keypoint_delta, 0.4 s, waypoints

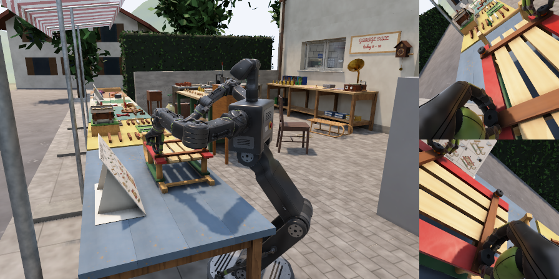R -122 413 1681, -1 100 1, -97 0 -23, 24, tips 14 28 124, 23 67 125, 5 66 125, -10 42 56, -22 41 51. L -254 413 1360, 1 100 1, 54 0 -84, 24, tips 17 -27 124, 24 -66 125, 6 -66 125, -10 -41 57, -22 -41 51. Base. Camera 592, 0 25 97, 100 0 0

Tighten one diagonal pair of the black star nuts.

R498500500485500476519500525t505536484i498482494m500482492r500500500l501499501 L501500500467501507526500491t502466486i497517494m499518492r500498499l500500499 B500500500
